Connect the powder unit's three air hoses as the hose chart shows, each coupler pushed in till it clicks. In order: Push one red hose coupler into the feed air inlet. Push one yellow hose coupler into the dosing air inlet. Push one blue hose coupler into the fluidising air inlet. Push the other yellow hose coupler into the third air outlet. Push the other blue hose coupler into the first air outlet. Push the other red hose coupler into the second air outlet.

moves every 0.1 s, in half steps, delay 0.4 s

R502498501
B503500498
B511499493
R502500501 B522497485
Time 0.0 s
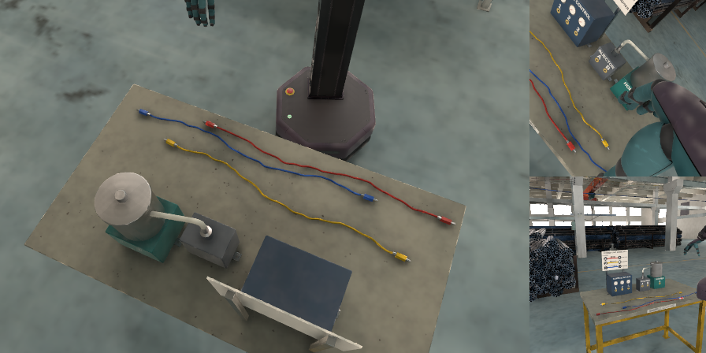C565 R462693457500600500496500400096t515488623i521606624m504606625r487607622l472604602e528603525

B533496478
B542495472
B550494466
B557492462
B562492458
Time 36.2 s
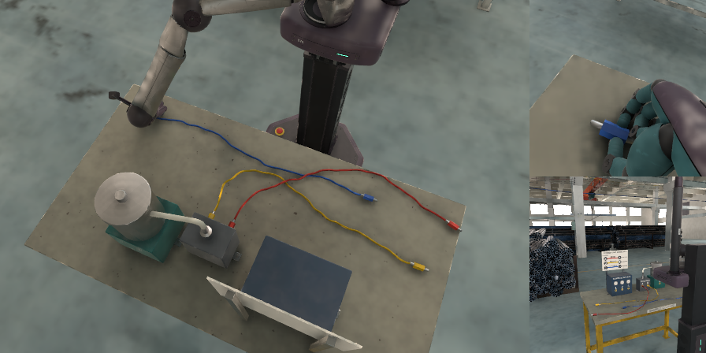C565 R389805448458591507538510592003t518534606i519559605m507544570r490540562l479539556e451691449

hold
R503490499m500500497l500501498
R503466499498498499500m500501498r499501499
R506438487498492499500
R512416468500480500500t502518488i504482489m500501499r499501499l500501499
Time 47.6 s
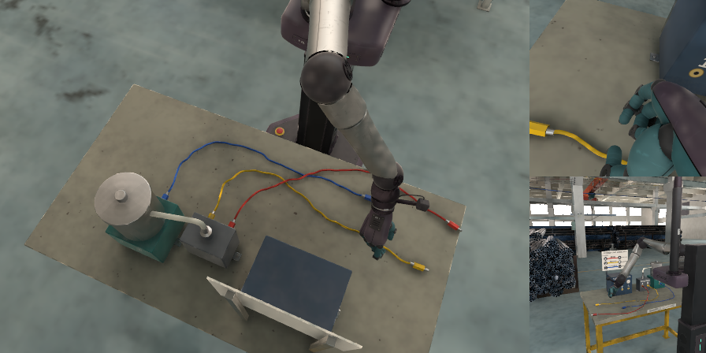C565 R582789324539591487447510415016t517525606i517568607m507544574r490540566l479539560e527668380

hold
hold
hold
hold
hold
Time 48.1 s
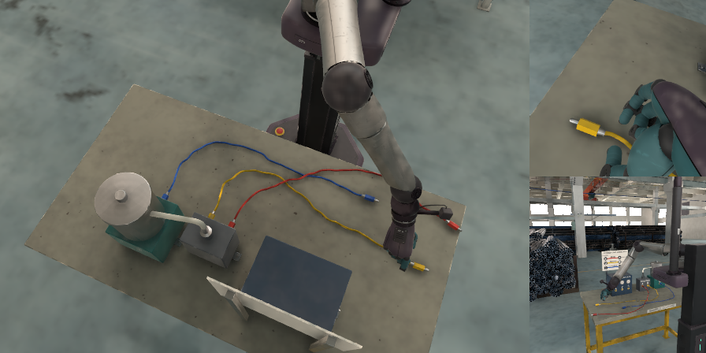C565 R596792320541591493459511409016t517525606i517568607m507544574r490540566l479539560e538674378

hold
R496498505
hold
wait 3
R508510493
R518522484500502500500
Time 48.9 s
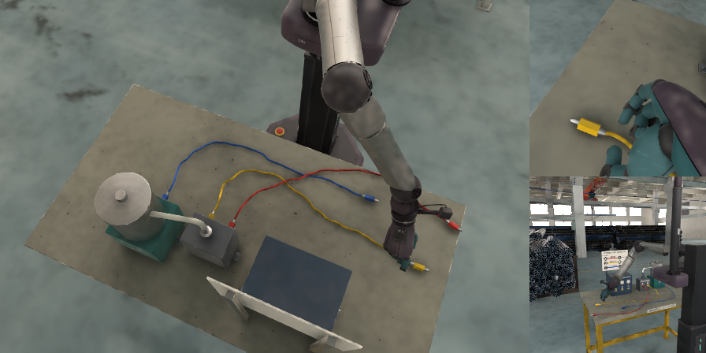C565 R596793320541591492460510409016t517525606i517568607m507544574r490540566l479539560e537674378

R528536477
R532542477
R526542481500502500500
R518540488
R511536494
R508530497
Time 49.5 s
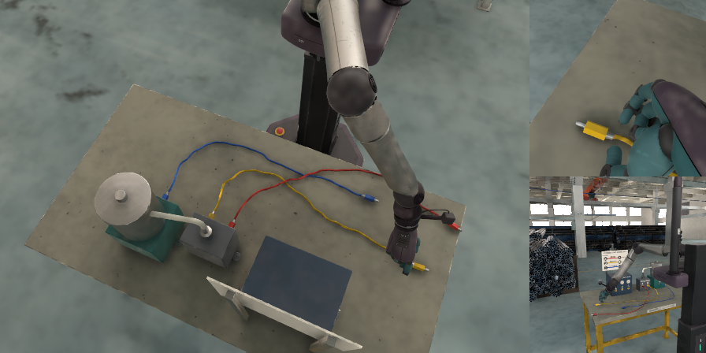C565 R599796317541591492459511409016t517525606i517568607m507544574r490540566l479539560e541678378

R504520500
hold
Ri500501501
Rt501505501i500497502
Ri500497502
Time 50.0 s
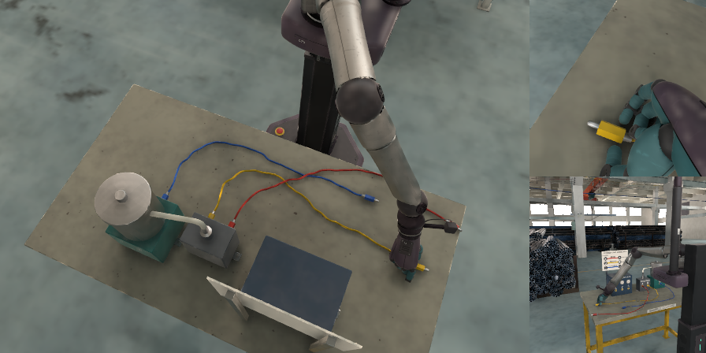C565 R603804314541591492458511410016t517525606i517568607m507544574r490540566l479539560e546686379

Rt501504500i500497502
Rt500503499i500496501
Ri500496501
Rt500502500i500496501
Rt500502499i500498500l500500499
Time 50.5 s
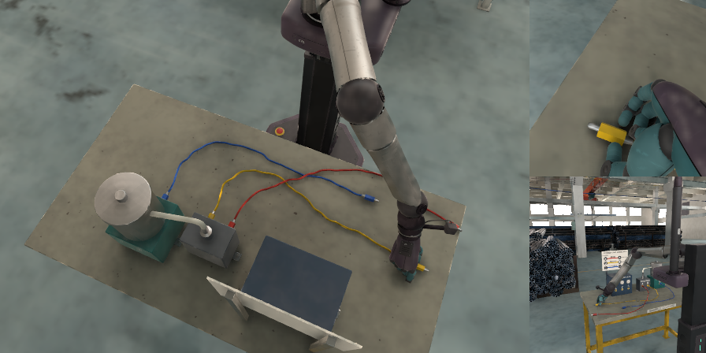C565 R603804313541591491458510410010t517529607i518564607m507544574r490540566l479539560e547687379

Rt501512494i502490495m500500498r500500498l501501498
Rt503521488i504482489m500500497r500500497l501500497
Rt504524485i505479486m500500497r500500497l501500497
Rt503524486m500500497r500500497
Ri505479487m500500497r500500497l501500497
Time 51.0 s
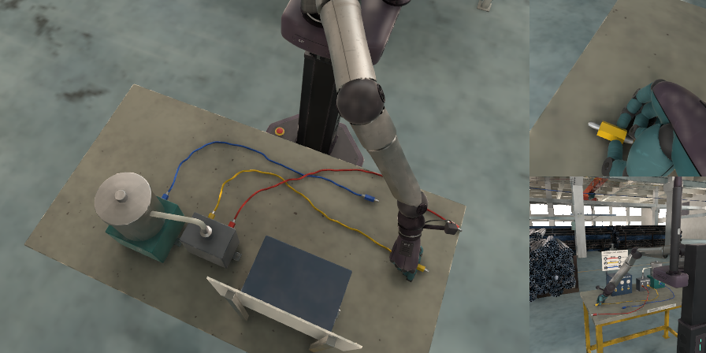C565 R603804314541591491458510410005t517531606i518560607m507544574r490540566l478539559e547687379

Rm500500497r500500497
R499504506m500500497r500500497l500500498
Rt503523485m500500497r500500497l500500498
hold
Rm500500497r499501498l500501499
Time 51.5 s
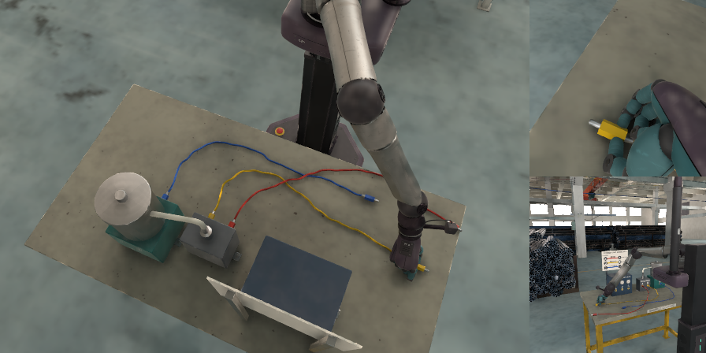C565 R603805314541591491458510410002t518534606i518559606m507544569r490540561l479539555e547688379

R499490506
R497464507501502498500
R484436512501508498500m500501499r500501499l500501499
R463412519498518499500t502519488i504481488m500501499
R436410530497532501500t502515492i503485492m500501498r500501498l500501498
R409422542497546501500t501511494i502489494m500501498r500501498
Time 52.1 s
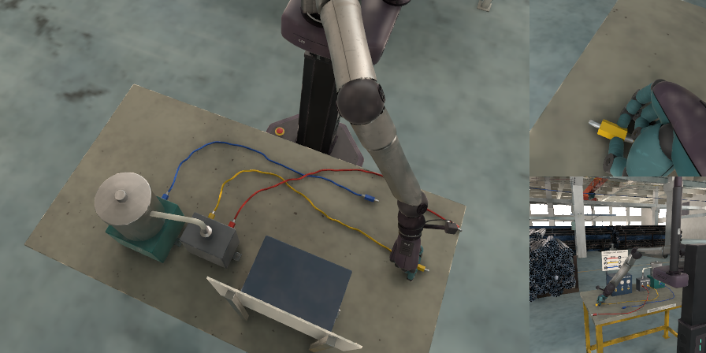C565 R603804314541591491458510410002t518535606i518559606m507544564r490540557l479540552e547687379

R388436550498558504500t502513492i503486493m500501499l500501499e446434504
R376448556498564504500t502516490i503484491m500500501r500502500
R370460556498566504500t503519488i504482489
R366476554498566504500t502521487i504481488l500500501
R363488552498566505500t503523485i504479486
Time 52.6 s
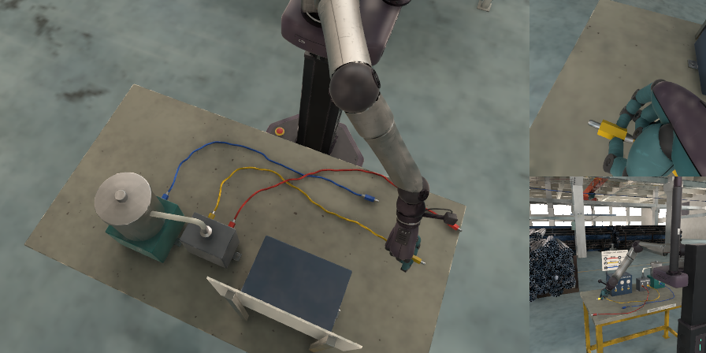C565 R597792317540591486448510415003t518534606i519559607m507545562r490541556l478541551e540673378

R362498550498566505500
R362502550498566505500
R360506549499568506500
R362506548500566504500
R363506546500566504500
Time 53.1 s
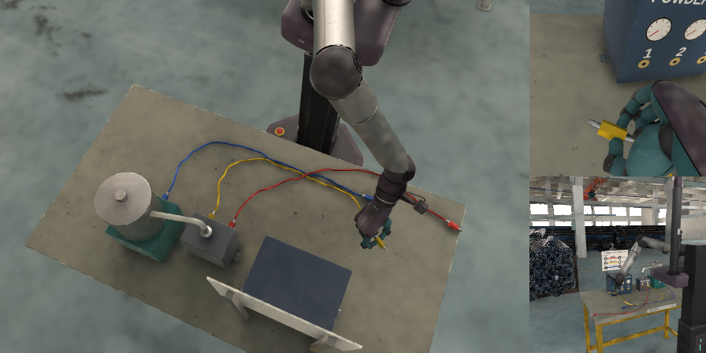C565 R569783328527591468415507449003t518534606i519559607m507545562r490543556l478542551e530664380

R366508541500566504500t503521486i504480486e441514509
R369512533502564505500t502517490i503483490m500500499r499500499l501500499
R380522514502562505500t501513493i502487493m500501498r499501498l500501499
R396532493502558505500t501510495i502490495m500500499r500501499
R416536473500548504500
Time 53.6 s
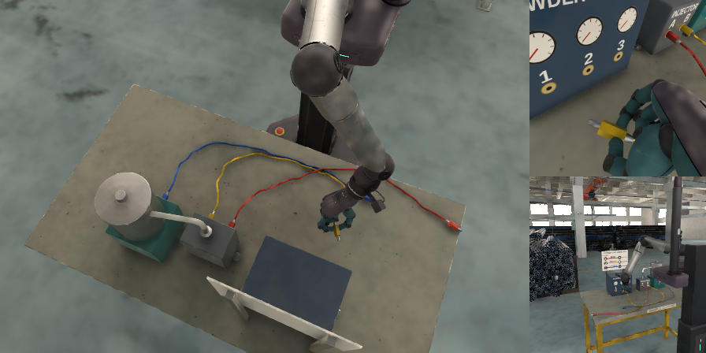C565 R541784337507591460400504492003t518534606i519559607m507545562r490543556l478542551e521664381

R434530462501536503500m500499501r500500501l501499501
R452520456499524502500t502513492i501488493m500500501r500499501
R466510458
R479504469t501512493i500489494
R488500482t501510495i499490495
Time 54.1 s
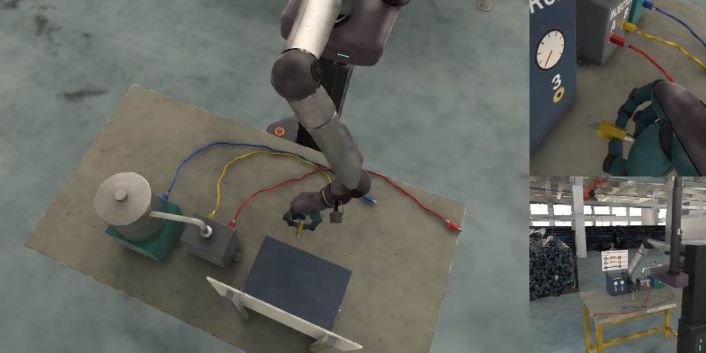C565 R517789338487591462406501533004t518533606i520559607m507545561r490544555l477543550e512670382

hold
hold
hold
R499498502
hold
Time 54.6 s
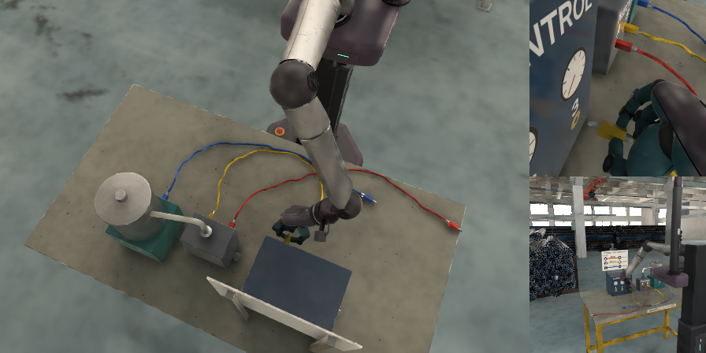C565 R510792331482591463410500543004t518533606i519559607m507545562r490543556l478542551e511676382

R498500495
R497500488
R496500485
R494500484
R493498486503498499500
R492496488503496499500
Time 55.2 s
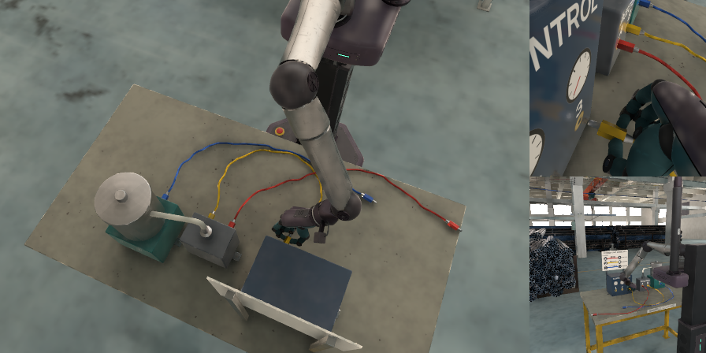C565 R509792330482591463410500543004t518533606i519559607m507545562r490543556l478542551e511677382

hold
Rt502512493i502489494m500500501
Rt502515492i502487493
Rt503517490i503485491
Rt503519488i503482489
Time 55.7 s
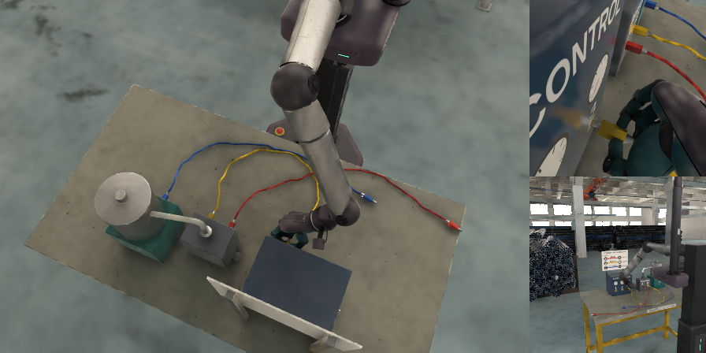C565 R509792327483592464409500542004t518533606i519559607m507545562r490543556l478542551e512678382

Rt503521487i502480487
R499498497501498498500t504523485i504479485
R496496494503498499500
R493494490503496497500
R493494486
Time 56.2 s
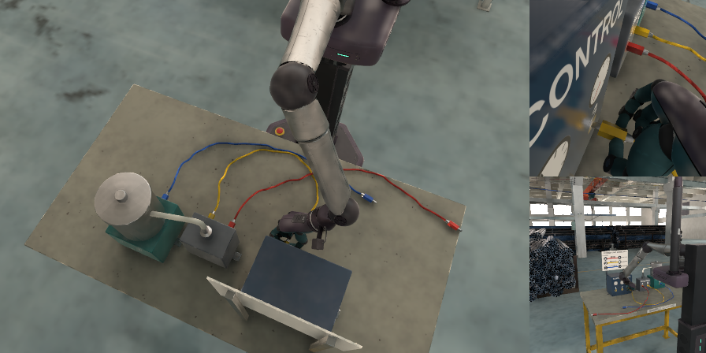C565 R508792327483592464409500542003t517534606i519559607m507545563r490543556l478542551e511678382

R490494483
R492496483
R491496481
R492496479
R492496474
